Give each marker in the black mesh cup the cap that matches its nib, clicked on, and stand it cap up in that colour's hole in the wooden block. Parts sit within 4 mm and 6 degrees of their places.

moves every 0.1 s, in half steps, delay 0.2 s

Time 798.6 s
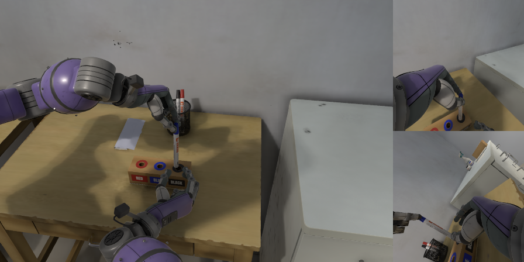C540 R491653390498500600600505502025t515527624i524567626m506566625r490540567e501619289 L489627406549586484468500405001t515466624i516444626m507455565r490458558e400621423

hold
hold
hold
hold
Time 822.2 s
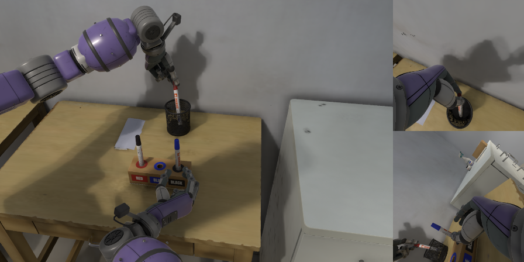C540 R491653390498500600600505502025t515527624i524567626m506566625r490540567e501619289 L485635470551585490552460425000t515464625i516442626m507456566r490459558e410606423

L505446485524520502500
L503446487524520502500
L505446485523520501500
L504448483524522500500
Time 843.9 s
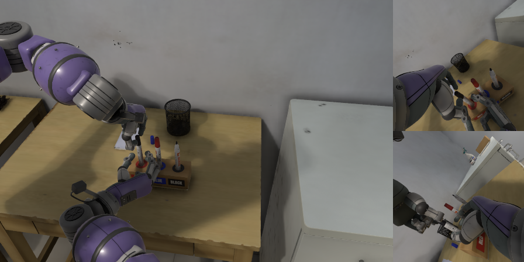C540 R466653405498500600600505502020t515529624i523564625m506564625r490540566e488634305 L465645409500600500476500403014t517474607i517433608m507457574r490460566e398589429

Rt500504500i500495500m500495500
Rt500504500i500495500m500495500
Rt500504500i500494500m500495500
Rt500499500i500496500m500500499
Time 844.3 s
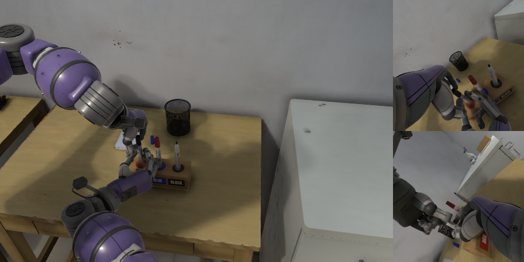C540 R466653407498500600600505502011t515533624i523559626m506559625r490540566e487635306 L465646409500600500476500403014t517474607i517433608m507457574r490460566e398590429

Rt501516495i499493497m500493496r500500499
Rt503531486i497486493m499486492r500500497
R500502500t505541478i496481490m499481490
R500508500r500500497
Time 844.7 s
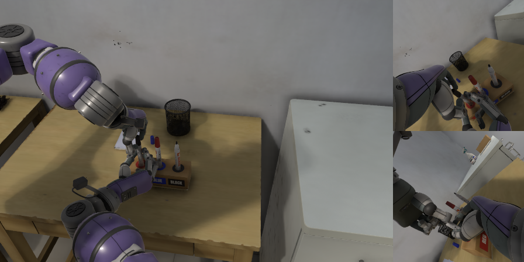C540 R466653407498500600600505502007t515535624i524557625m506558625r490540565e487635306 L465646409500600500476500403014t517474607i517433608m507457574r490460566e398590429

R500516500i496480491r500500497e491518492
R500522500e486526488
R500526500499500502500m500481490r500501497e488526487
R498526499i503478490r500501497
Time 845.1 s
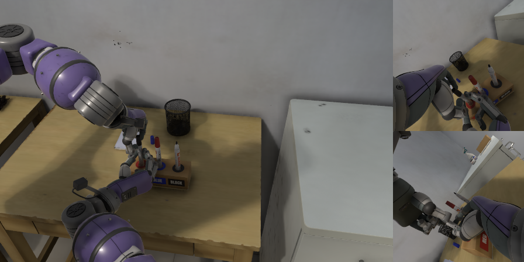C540 R466653407498499600600504502006t516536624i516557625m504557625r490540561e486638305 L465646409500600500476500403014t517474607i517433608m507457574r490460566e398590429

Rt503538479i504479491
Rt502538479r500501498
hold
hold
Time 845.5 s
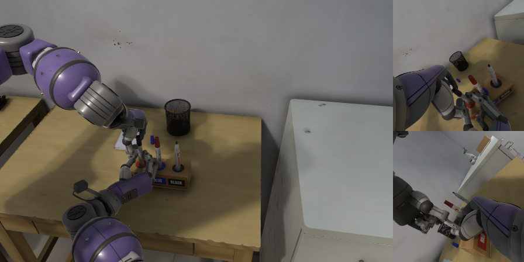C540 R466654407498498600600504502006t520536624i519557625m509557625r490541558e485639304 L465646409500600500476500403014t517474607i517433608m507457574r490460566e398590429

Rr500501499
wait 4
L503502503
hold
hold
hold
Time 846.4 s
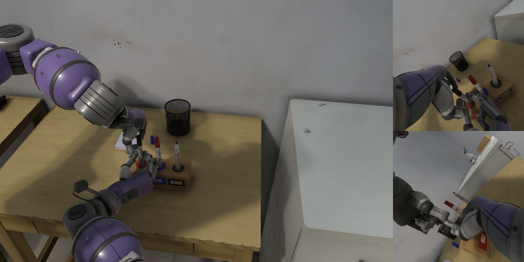C540 R466654407498498600600504502006t520536624i518557625m508557625r490543556e485639304 L465646409500600500476500403014t517474607i517433608m507457574r490460566e398590429

L503504503t500495500i500505500
L505508504
L505506504i500505500
L503502503502500501500i501505500
Lt500499500i501505500
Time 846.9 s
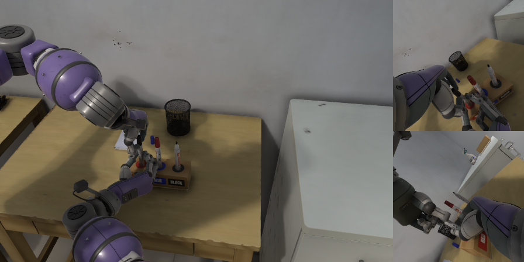C540 R466654407498498600600504502006t520536624i518557625m508557625r490543556e485639304 L466647409500600500476500403007t517469607i518437608m507457574r490460566e399590429

Lt500498500i501505500
Lt500497500i500505500
Lt500500499i500501499
Lt501495497i501505497m500500499r500499499
